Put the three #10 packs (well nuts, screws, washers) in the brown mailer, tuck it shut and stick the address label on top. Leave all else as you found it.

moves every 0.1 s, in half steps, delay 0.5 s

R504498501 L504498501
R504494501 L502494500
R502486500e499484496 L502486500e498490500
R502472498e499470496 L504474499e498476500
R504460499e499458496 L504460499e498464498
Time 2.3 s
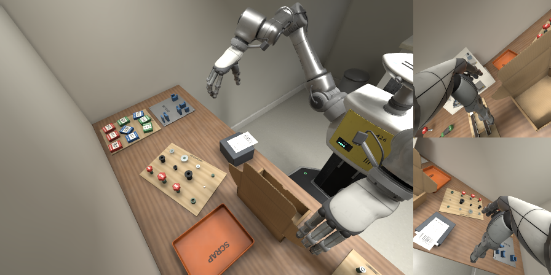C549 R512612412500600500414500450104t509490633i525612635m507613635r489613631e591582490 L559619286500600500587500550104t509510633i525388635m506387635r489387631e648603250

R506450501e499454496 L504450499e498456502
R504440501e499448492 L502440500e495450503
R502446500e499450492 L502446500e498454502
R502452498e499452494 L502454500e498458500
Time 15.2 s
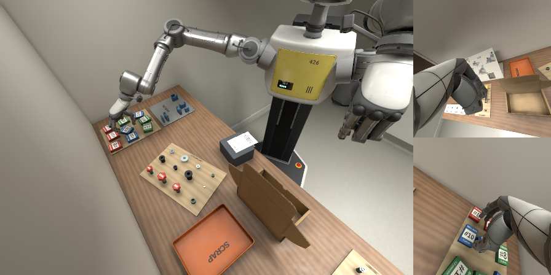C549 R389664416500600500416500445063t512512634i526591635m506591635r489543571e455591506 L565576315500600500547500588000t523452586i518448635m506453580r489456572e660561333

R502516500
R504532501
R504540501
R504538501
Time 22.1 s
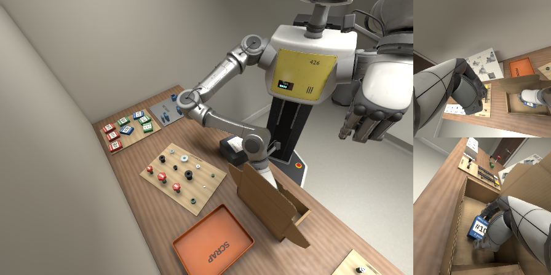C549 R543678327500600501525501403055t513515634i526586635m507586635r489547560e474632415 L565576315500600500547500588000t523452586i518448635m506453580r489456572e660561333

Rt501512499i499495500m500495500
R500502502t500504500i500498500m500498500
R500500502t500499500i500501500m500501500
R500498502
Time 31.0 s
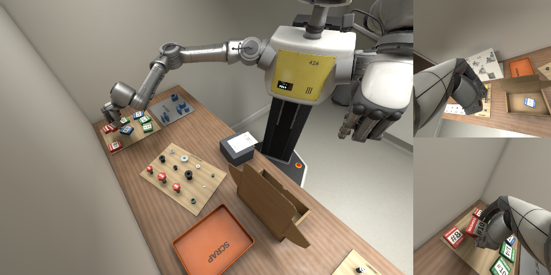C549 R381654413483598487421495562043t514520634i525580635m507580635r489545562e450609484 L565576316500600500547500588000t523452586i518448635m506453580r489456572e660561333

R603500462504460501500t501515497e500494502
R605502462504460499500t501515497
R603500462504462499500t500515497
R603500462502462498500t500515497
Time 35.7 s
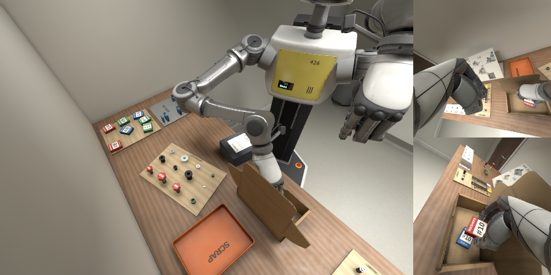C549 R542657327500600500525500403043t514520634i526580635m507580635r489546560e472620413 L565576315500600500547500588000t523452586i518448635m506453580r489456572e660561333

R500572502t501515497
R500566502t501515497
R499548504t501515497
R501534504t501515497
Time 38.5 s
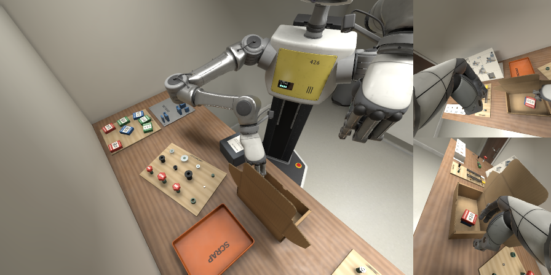C549 R532655348500600499511499401054t513516634i526585635m507585636r489544569e462619428 L565576316500600500547500588000t523452586i518448635m506453580r489456572e660561333

R391500533502530500500
R389500533502530500500
R390500531502530502500
R392498531502532502500
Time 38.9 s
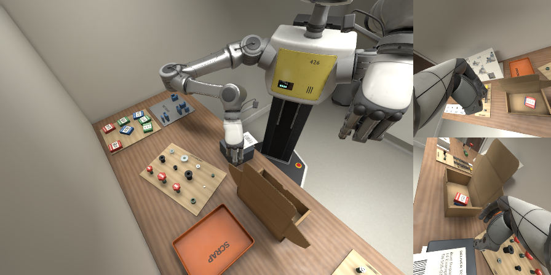C549 R516655364500600499493499400054t513516634i526585635m507585636r489544571e453617448 L565576316500600500547500588000t523452586i518448635m506453580r489456572e660561333

R395498534500532502500e498464566
R396496540500530502500e501462569
R399496549500530502500
R405498560500530500500
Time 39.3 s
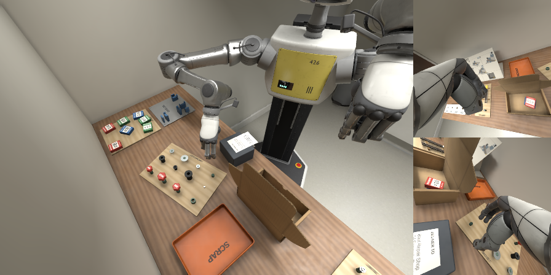C549 R493655371500600500472500404054t513516634i526585635m507585636r489544571e449612467 L565576316500600500547500588000t523452586i518448635m506453580r489456572e660561333

R410498567500532500500
R414496571500530502500
R415498574500530502500
R415498574502530502500
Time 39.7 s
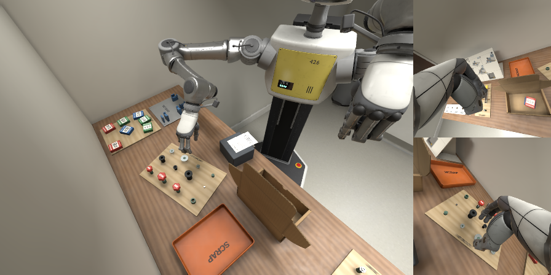C549 R471655378500600500452500412054t513516634i526585635m507585636r489544571e449604483 L565576316500600500547500588000t523452586i518448635m506453580r489456572e660561333

R415498574502530500500
R415496574500530500500
R415496574500530502500
R417496574500530502500
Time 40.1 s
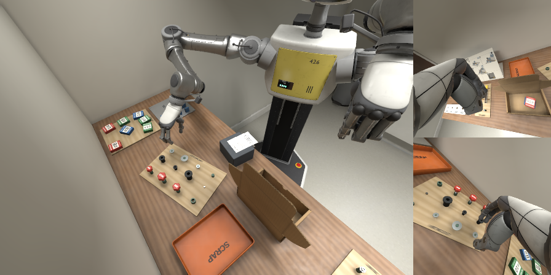C549 R452655392500600500434500425054t513516634i526585635m507585636r489544571e453595498 L565576316500600500547500588000t523452586i518448635m506453580r489456572e660561333

R417498574500530500500
R415498574502530500500
R416506572502530502500
R422520569500528502500
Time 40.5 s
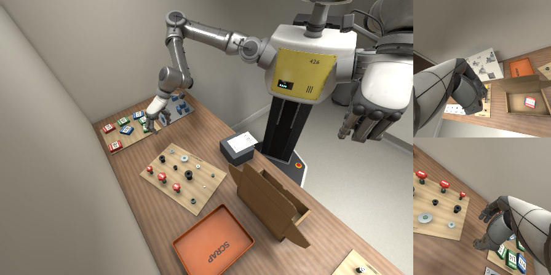C549 R432655409500600500418500442054t513516634i526585635m507585636r489544571e460582512 L565576316500600500547500588000t523452586i518448635m506453580r489456572e660561333

R441540555500522502500
R467554531500512502500
R488554512
R497538506502502502500
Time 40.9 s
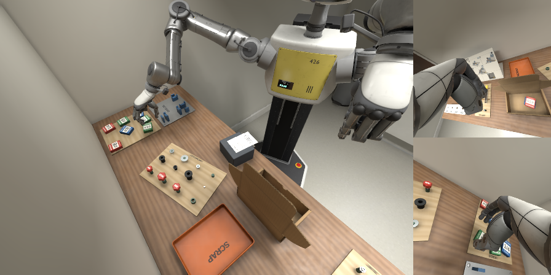C549 R415655424500600500408500461054t513516634i526585635m507585636r489544571e464575516 L565576316500600500547500588000t523452586i518448635m506453580r489456572e660561333

R502518502
hold
hold
hold
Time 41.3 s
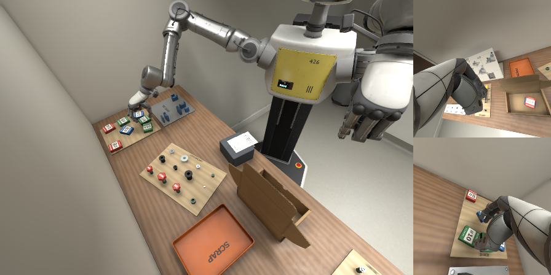C549 R406664432500600500404500471054t513516634i526585635m507585636r489544571e464576516 L565576316500600500547500588000t523452586i518448635m506453580r489456572e660561333

hold
hold
hold
R506496501
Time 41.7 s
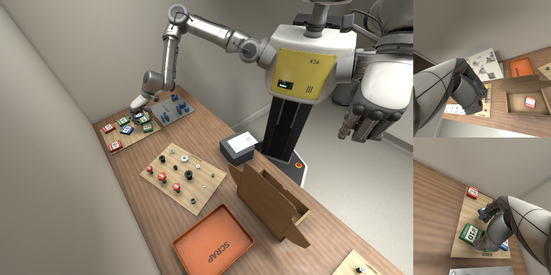C549 R405668432499600500404500471054t513516634i526585635m507585636r489544571e462579515 L565576316500600500547500588000t523452586i518448635m506453580r489456572e660561333

hold
R504496501
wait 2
R504516501
R504532503
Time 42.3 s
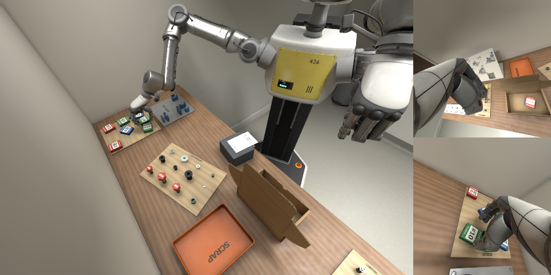C549 R406668432499600500404499471054t513516634i526585635m507585636r489544571e462579515 L565576316500600500547500588000t523452586i518448635m506453580r489456572e660561333

R504540503
R504536503
R504532501
R504528503
R504516501
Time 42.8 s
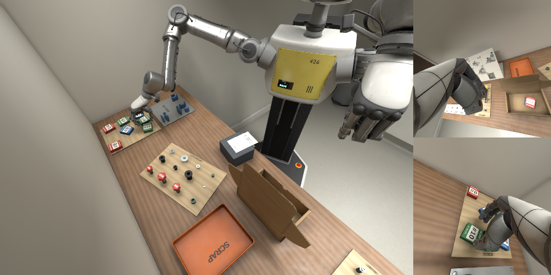C549 R406670432499600500404500471054t513516634i526585635m507585636r489544571e462580515 L565576316500600500547500588000t523452586i518448635m506453580r489456572e660561333

hold
hold
hold
R502498502t501504500i500496500m500496500 L509524491497512504500
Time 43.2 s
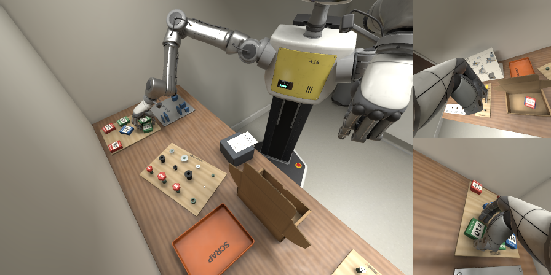C549 R406679432499600500404500471054t513516634i526585635m507585636r489544571e460586514 L565576316500600500547500588000t523452586i518448635m506453580r489456572e660561333

R502502502t501507500i500495500m500495500 L518552478495524507500
R504502501t501505500i500495500m500495500 L525574468494530511500
R504500499t501504500i500495500m500495500 L526578466496534514500
Rt500504499i500497499m500497499 L526582466494536513500
R502492502t501516498i499493499m500493498r500500498 L524584465494538515500
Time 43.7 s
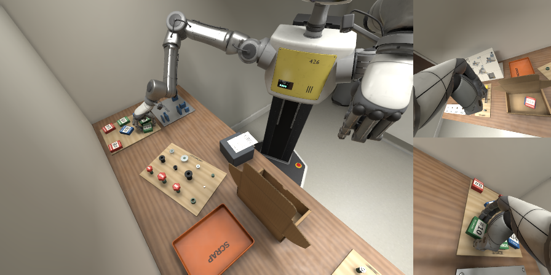C549 R406680432499600500404500471054t513516634i526585635m507585636r489544571e459586514 L565576316500600500547500588000t523452586i518448635m506453580r489456572e660561333

R502464502t502527494i499489498m500489496r500500497 L524584465494538515500
R502430500500498500500t502529493i499487498m500487496r500500497 L524582465494536513500
R506402499t503529492i499484497m500485495r500500497 L525576470494532513500
R513392494500496500500t502529492r500500497 L522566473496528512500
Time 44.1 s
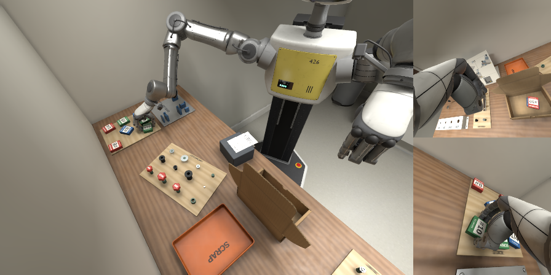C549 R406680432499600500404499471046t513519634i526581636m507581636r489544571e459587513 L568589310494600497563506578000t523452586i518448635m506453580r489456572e672572331

R535408471500486500500t502529492r500500497 L515538484497518508500e521522507
R559436449500474500500t502529492r500501497 L505514493
R576470431500468498500t503529492r500501497
R583490426500464498500t503529492r500501497
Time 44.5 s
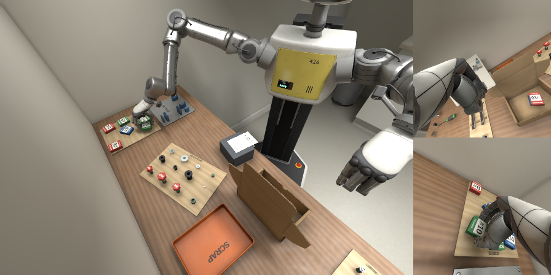C549 R406674432499600500404500471043t514522634i526580635m507580635r489544568e461583514 L571606303484599495580516558000t523452586i518448635m506453580r489456572e685586332

R585500422500462500500t503529492r500501497
R585498424500462500500t503529492
R575498435500468500500t503529492r500501499e476536472
R561498449498474500500t503529492e480532471 L504498503
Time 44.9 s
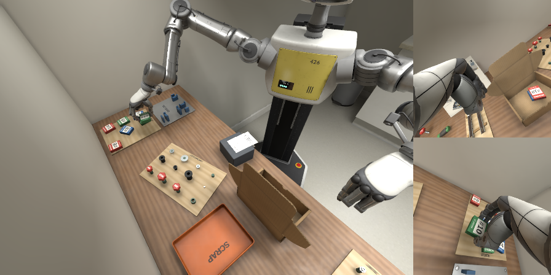C549 R412656426499600500408499462042t514522634i526580636m508580635r489544564e465574516 L574615299478597496586522546000t523452586i518448635m506453580r489456572e691592333

R540498464498482500500t503529492e485522477
R525500482500490498500t503529492e490518488
Rt503529492e494512489
Rt503529492
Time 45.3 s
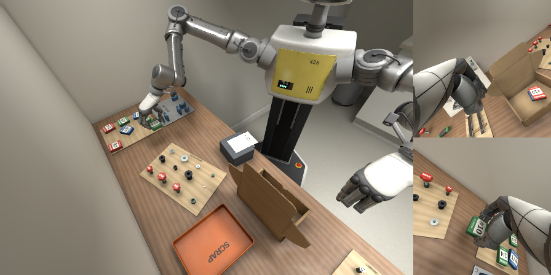C549 R431655409499600501422500437042t514522634i526580636m508580635r489546561e459583511 L573615298478597496586521546000t523452586i518448635m506453580r489456572e691592333

R502498502498500500500t503529492
Rt503529492
Rt503529492
R502496500t503529492
